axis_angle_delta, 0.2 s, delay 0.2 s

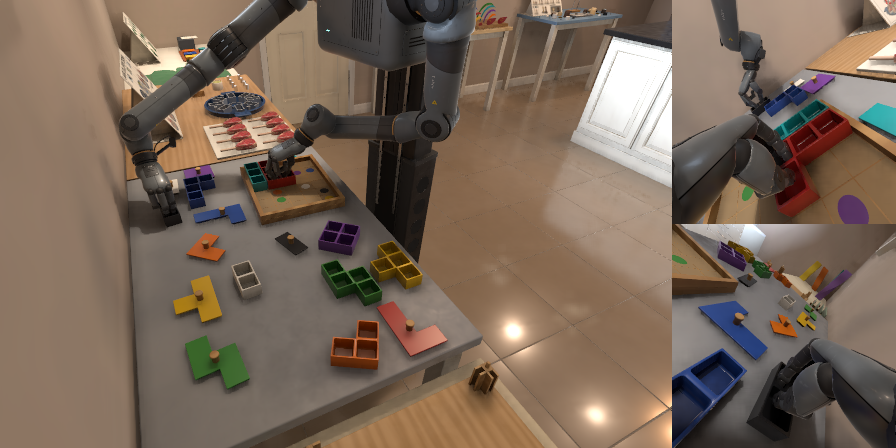R 590 -242 31, 2 7 -100, 14 99 8, 4, tips 17 35 124, 24 55 125, 6 56 125, -13 40 66. L 255 -173 49, 9 -11 -99, -94 32 -12, 9, tips 17 -34 123, 25 -60 125, 6 -60 124, -14 -43 57. Base. Camera 801 772 674, -50 -62 -61, -77 63 0

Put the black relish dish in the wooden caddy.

right position: 0.0 -0.1 0.2; gripper: 0.0; thumb: 0.5 3.5 -1.6; index: -0.1 -1.6 -0.7; middle: 0.0 -1.7 -0.8; ring: 0.0 0.0 -0.3
left position: 0.0 0.0 0.2; gripper: 1.5; thumb: 0.0 0.4 0.0; index: 0.0 -0.2 0.0; middle: 0.0 -0.3 0.0; ring: 0.0 0.2 0.9
base: 0.0 0.0 0.0
